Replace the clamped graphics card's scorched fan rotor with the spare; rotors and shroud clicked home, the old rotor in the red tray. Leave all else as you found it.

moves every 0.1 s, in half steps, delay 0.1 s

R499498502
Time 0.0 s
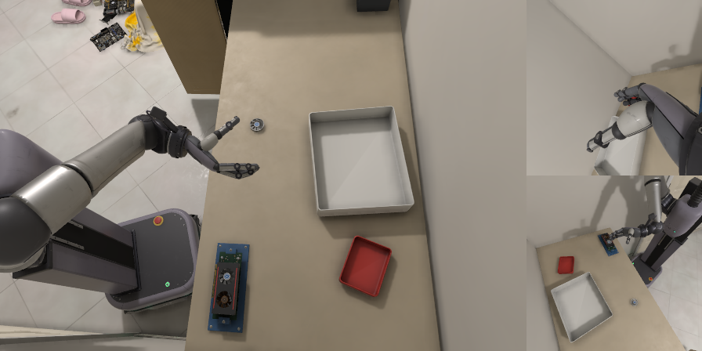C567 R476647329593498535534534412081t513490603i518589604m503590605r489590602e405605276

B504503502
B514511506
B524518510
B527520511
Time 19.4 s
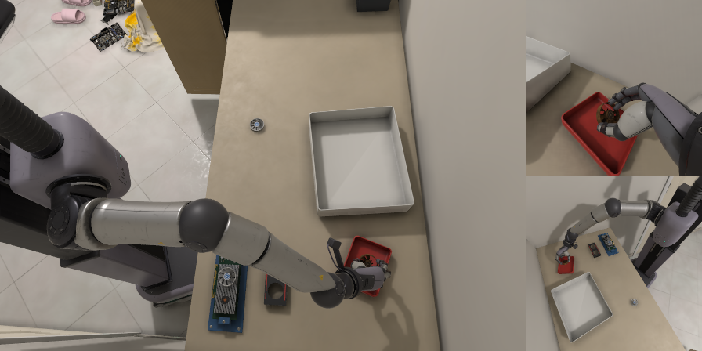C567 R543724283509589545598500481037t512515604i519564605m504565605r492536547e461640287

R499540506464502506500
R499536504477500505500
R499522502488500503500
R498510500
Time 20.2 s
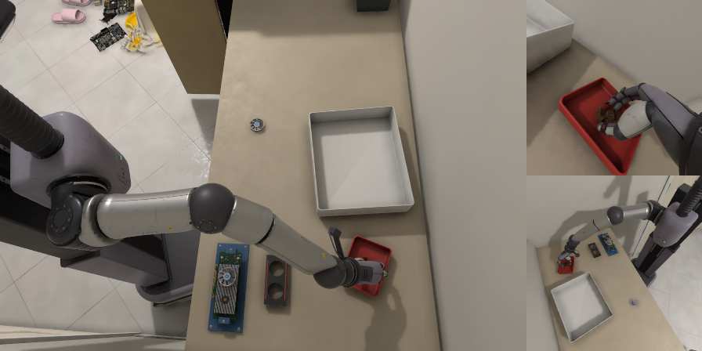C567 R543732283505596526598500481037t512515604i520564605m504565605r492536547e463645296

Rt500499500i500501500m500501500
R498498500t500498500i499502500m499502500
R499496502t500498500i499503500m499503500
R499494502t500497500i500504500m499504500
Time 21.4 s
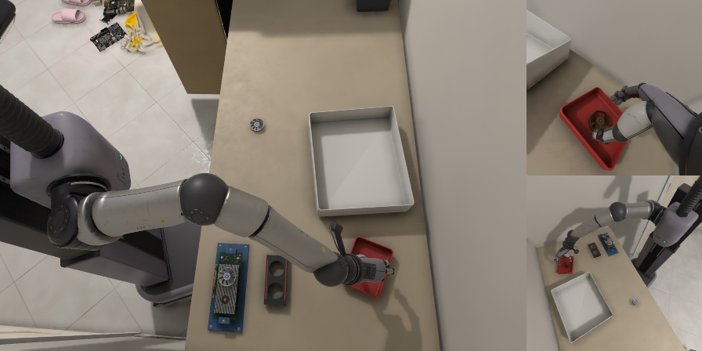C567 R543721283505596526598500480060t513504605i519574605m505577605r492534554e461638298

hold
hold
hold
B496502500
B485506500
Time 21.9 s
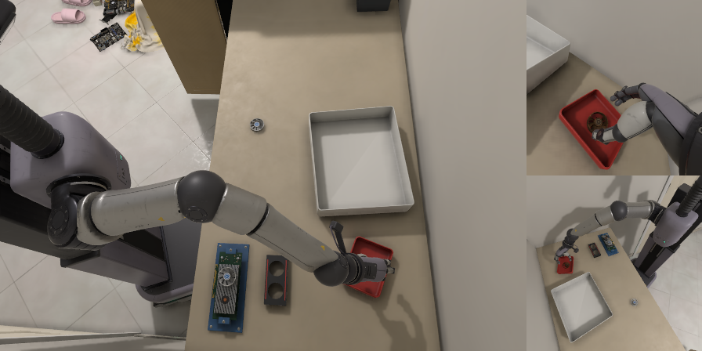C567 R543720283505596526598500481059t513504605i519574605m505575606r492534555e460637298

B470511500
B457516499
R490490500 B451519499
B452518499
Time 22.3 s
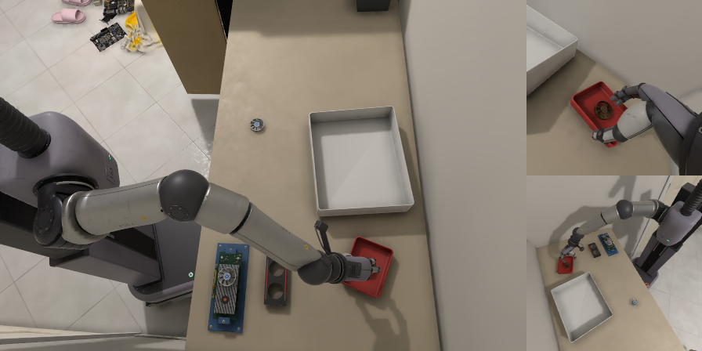C567 R532720284505596526598500480059t513504605i519574605m505575606r492534555e448636299

B461514500
B475509500
hold
hold
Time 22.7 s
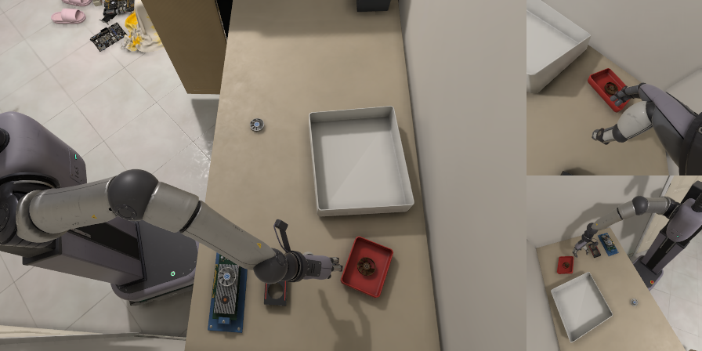C567 R512719285506596526598499480059t513504605i519574605m505575606r492534555e431637300

hold
hold
hold
hold
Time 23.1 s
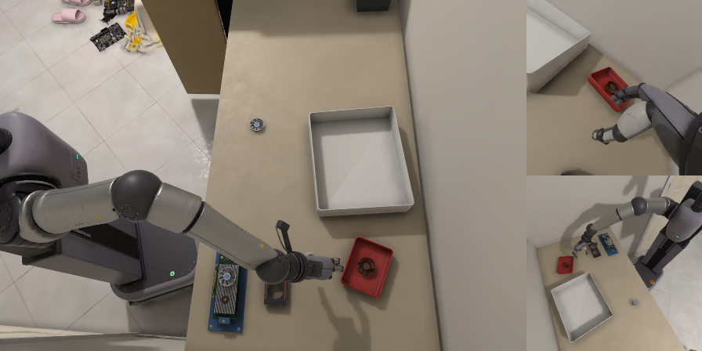C567 R514720284505596526598500480059t513504605i519574605m505575606r492534555e431637300

hold
hold
R490494521504496499500
R480490546506492501500
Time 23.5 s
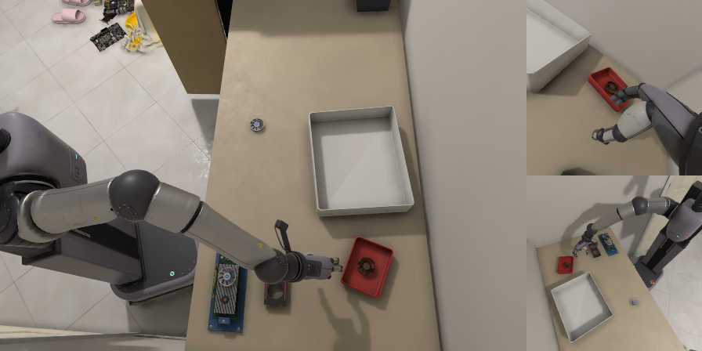C567 R513720285505596526598500480059t513504605i519574605m505575606r492534555e431637300

R467490580513488501500
R458496602515484503500
R454500618519482502500
R453502622519480502500
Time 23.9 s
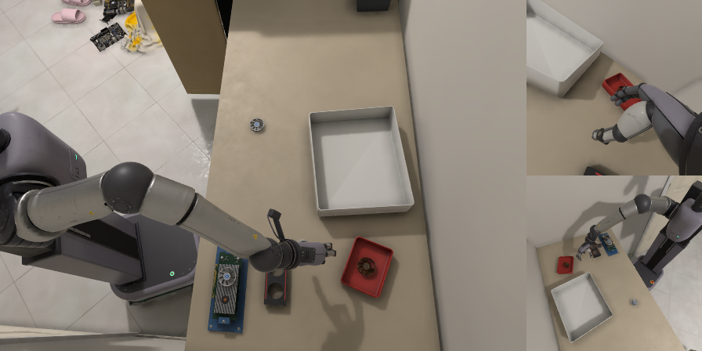C567 R509719296503595532599502486059t513504605i519574605m505575606r492534555e429632303

R451502624521478501500
R451502624521478501500
R451502624521478503500
R451504624519480504500
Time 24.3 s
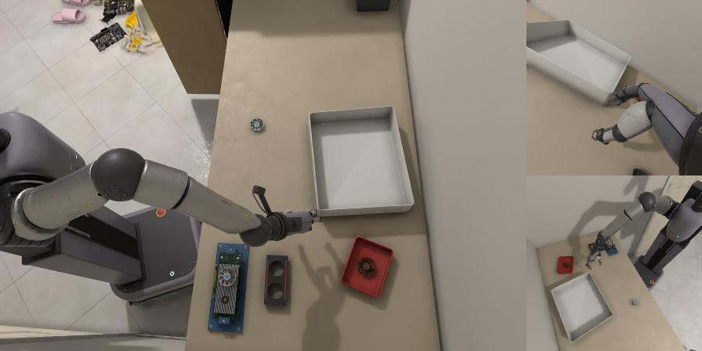C567 R501719317498590543600503499059t513504605i519574605m505575606r492534555e426628307

R451504624519480504500
R451502624521480501500
R451502624521480501500
R451504624521480501500
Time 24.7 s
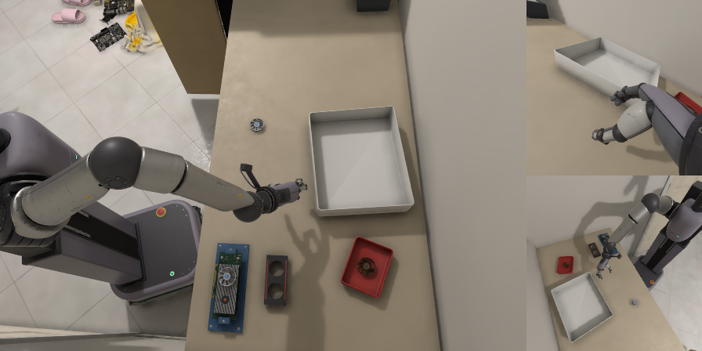C567 R492720338490585552599505511059t513504605i519574605m505575606r492534555e425627312

R451504624519480502500
R451504624519480502500
R451504624521478501500
R451504624521478503500
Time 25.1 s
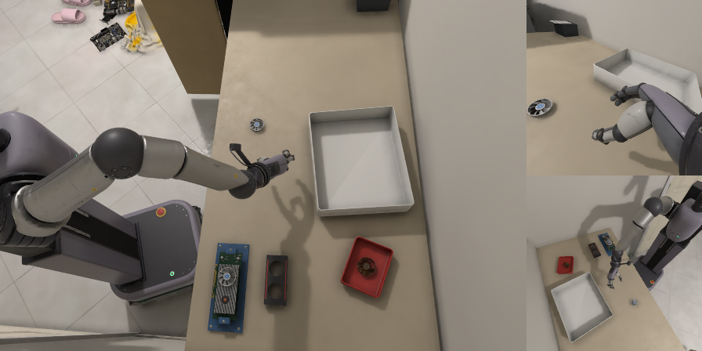C567 R484721360483578560597504523059t513504605i519574605m505575606r492534555e424629318

R453504624521480503500
R456506617519482502500
R464516593515486501500
R475526561510490500500
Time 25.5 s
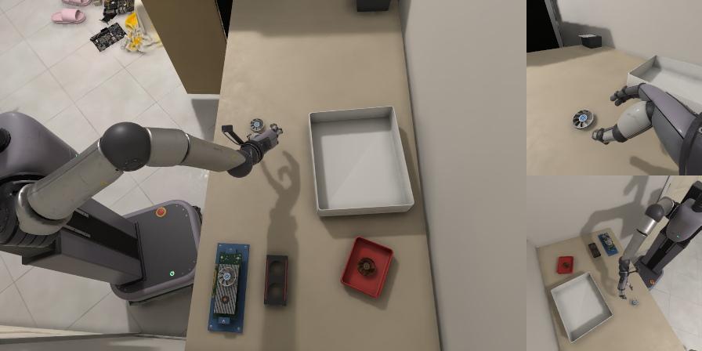C567 R476721381474570566593502535059t513504605i519574605m505575606r492534555e424634323

R486524530
hold
hold
hold
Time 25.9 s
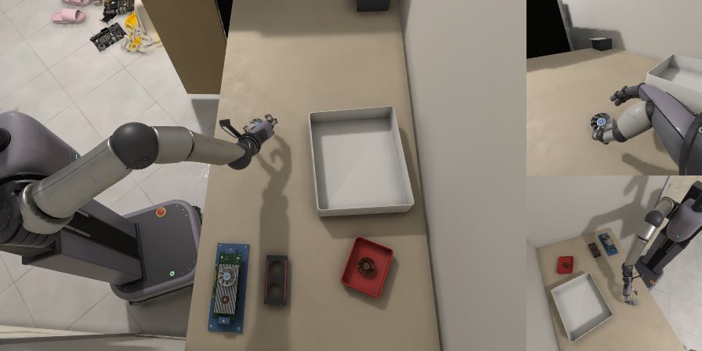C567 R473725389471567568592500540059t513504605i519574605m505575606r492534555e425640326

hold
Ri500501500m500499500
Rt500497500i499505500m499489497
Rt500492500i496510500m499471484
Rt500488499i494512499m500467469
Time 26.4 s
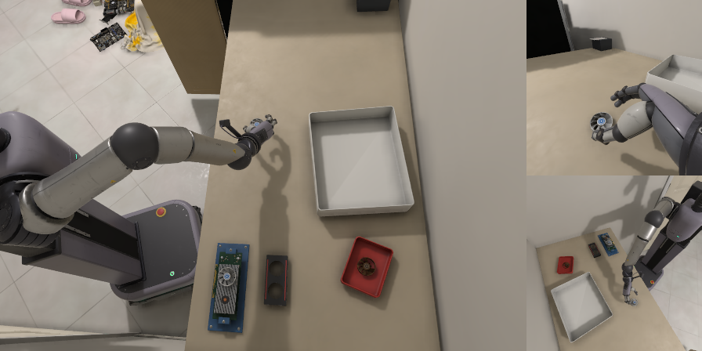C567 R473725389471567568592500540058t513502605i519578606m505567603r492534555e425640326

Rt500489499i495509498m501475466
Rm501490477
hold
Rm500499495
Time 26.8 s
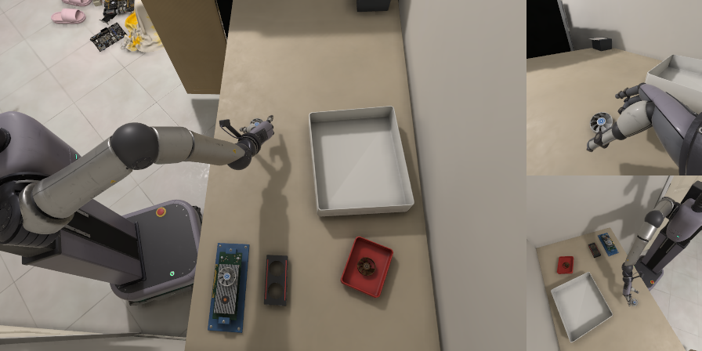C567 R473725389471567568592500540061t513490603i513589604m505537567r492534555e425640326

Rm500500496
R497506505t500509501i500492501
R496516511i500489501
R494528518t500508501
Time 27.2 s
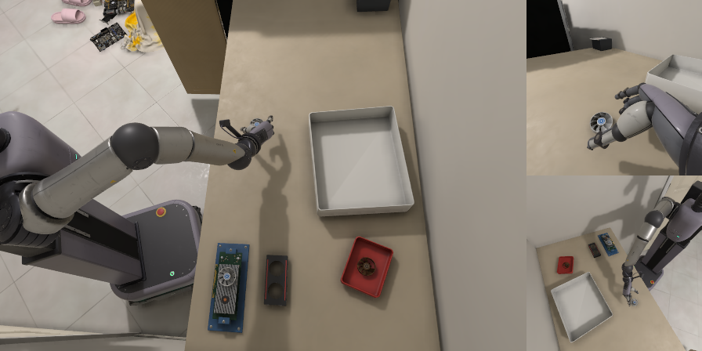C567 R473726389471567568592500540054t513494604i513584605m505537563r492534555e425640326

R495536522t500502500i500498500
R493538522t500511501i500490501m500500499r500500499
R492536520t500503500i500499500m500500499r500500501
R493526516m501500500r500500501
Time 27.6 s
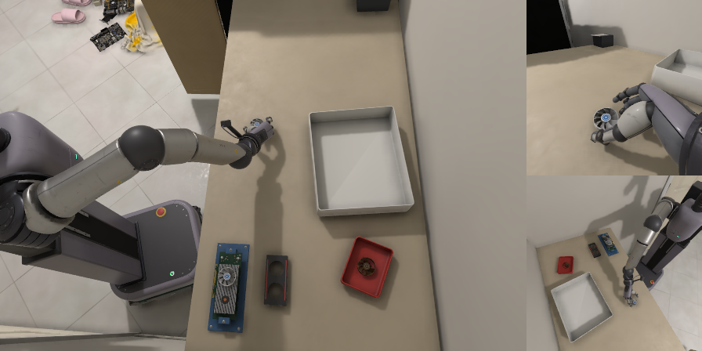C567 R472732393471567568592500540040t513503605i513574606m505537562r492534555e425645328

R496514509m500500501
hold
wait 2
Rt500508500i500490500
Rt500512500i500486500
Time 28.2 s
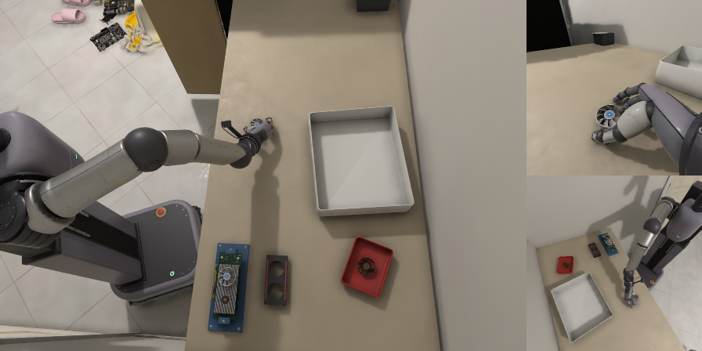C567 R471735394471567568592500540043t513502605i513577605m505537563r492534556e425649329

Rt499511500i499488500
Rt499508500i499495500
Rt500499500i500498500m500500499r500500499
Rt500504499i501492499m500500498r500500498
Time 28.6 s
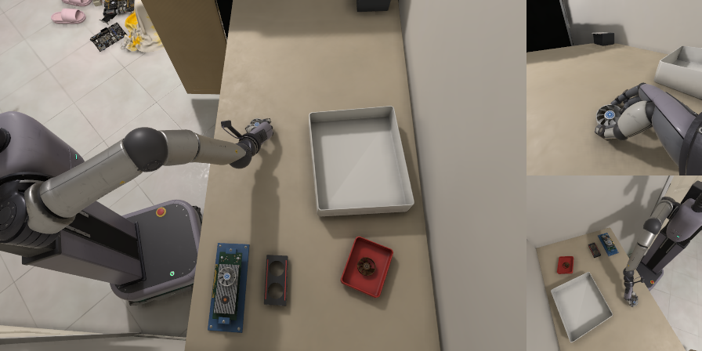C567 R471735394471567568592500540027t513512605i512566605m505537563r492534556e425649329

Rt501510499i502487498m500500497r500500497
Rt500512498i501488498m500500497
R498486500t500516498i501486498m500500497r500500498
R498462500t500513498i501488498m500500497r500500498
R498432490500502500500t500508499i500492499r500500498
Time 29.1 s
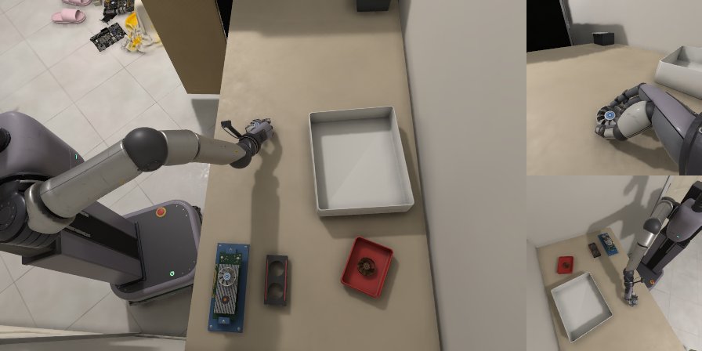C567 R471734394471567568592500540026t513512604i513563605m505537559r492534553e425649329

R494408473500506500500t501506499i501493499m500500497r500500498
R489412443500512500500r500500498
R482438408500520500500t501508499e480410468
R480468381500526502500t500510500i500491499m500501498r500501498e484428465
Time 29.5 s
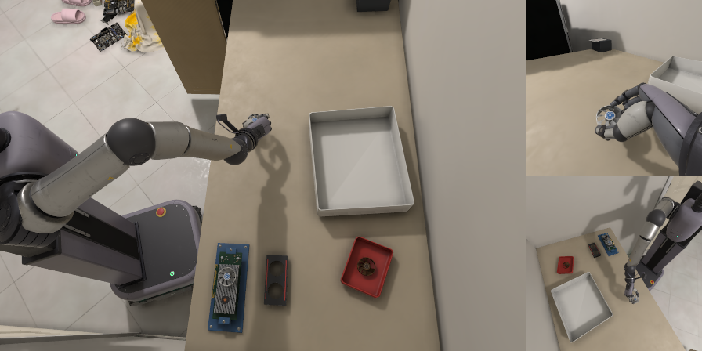C567 R471721390473567569593500536027t513511604i513563605m505537556r492534550e423635327

R477486368500528502500t500511499i500490498
R478494363500530500500t500512499i501488498
R476498362500530500500t501514498i502486497m500500499r500501499
R476498362500532500500t501515498i502485497
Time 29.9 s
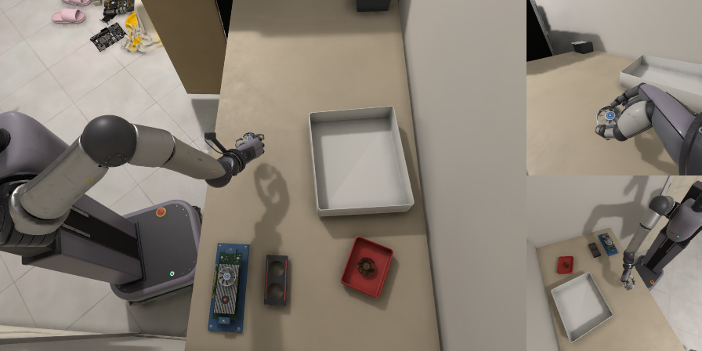C567 R468717369484567573598500521026t513512604i512563605m505538554r492535548e421624320

R476498364500532500500r500501499e500476455
R478498363500532500500i502486497e502482454
R477498366500530500500e503486450
R477498366500530500500e503490444
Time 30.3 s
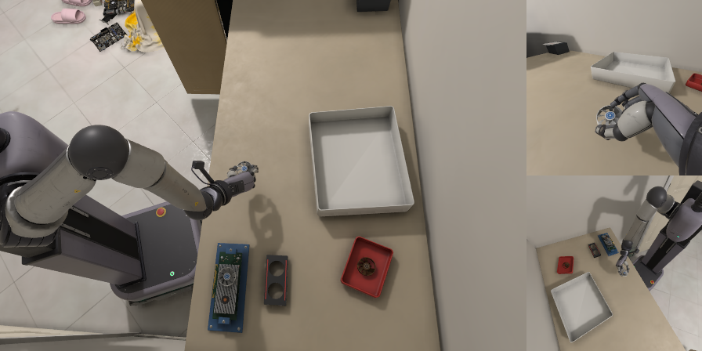C567 R465717345498567575600500502026t513512604i513563605m505538553r492536547e420620312

R477498366500530500500e505492441
R477498366500530500500e504496439
R477498366500530500500
R477498366500532500500
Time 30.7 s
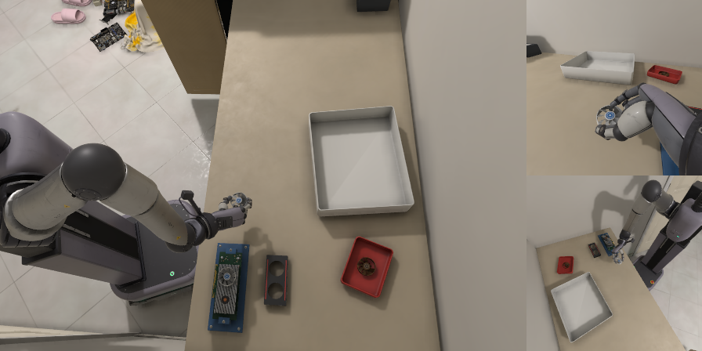C567 R462717322512566574599500484026t513512604i513563605m505538553r492536547e421618302

R477498366500532500500t501513498i501488498
R477498366498532500500t501508499i501493499
R477498368498530500500t501510499i501491499e496506441
R477498368500530500500t501507499i500494499e497508443
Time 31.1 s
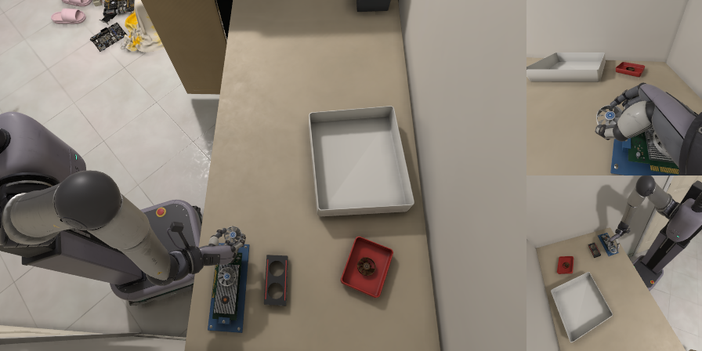C567 R459717298525566570594500466026t513512604i513563605m505538553r492536547e421618290

R477498368500530500500m500500501r500500501
R478500372500530500500i500493499r500499501
R479504377500530500500
R484514405500524500500i501492499
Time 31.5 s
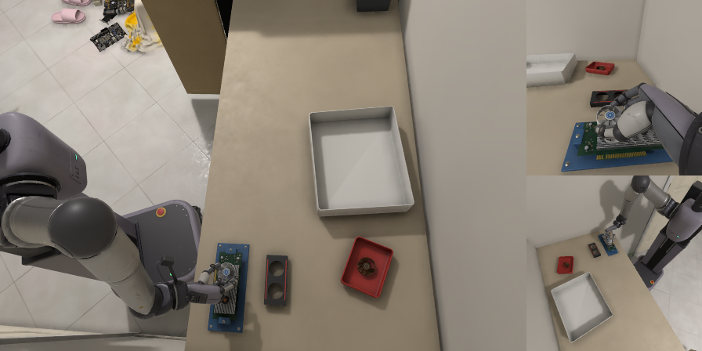C567 R456717275537566565586500450027t513512604i513564605m505538554r492536548e421620280

R489526443i501493499m500500501
R495528477
R499520494498502500500
hold
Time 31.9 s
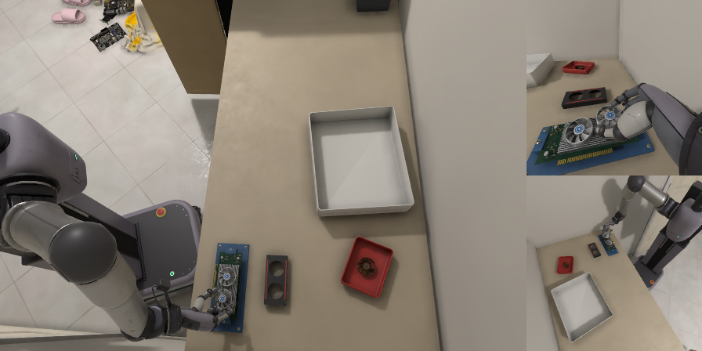C567 R454720262544566561581501441027t513512604i513564605m505538555r492535548e421624273

hold
hold
R499508502
R499518502
